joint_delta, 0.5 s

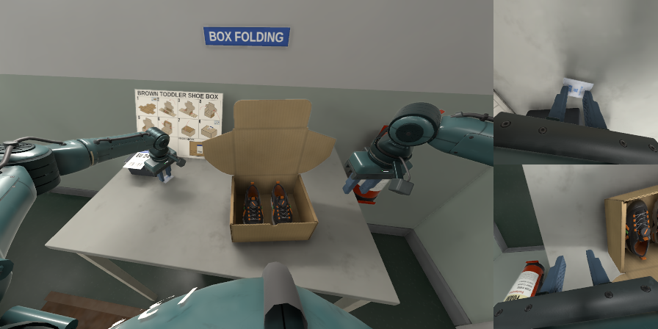R joints 95 55 -94 111 87 -83 46, 458 -232 174, 14 3 -99, -17 98 1, 36. L joints 79 47 -101 63 76 -69 91, 567 429 16, 9 24 -97, -93 36 0, 26. Torso joints 412. Base. Head 9 41. Camera 112 12 528, 74 11 -66, 15 -99 0

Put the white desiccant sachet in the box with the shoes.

R500499500498501499500500 L496500499500498504502494 B500500500
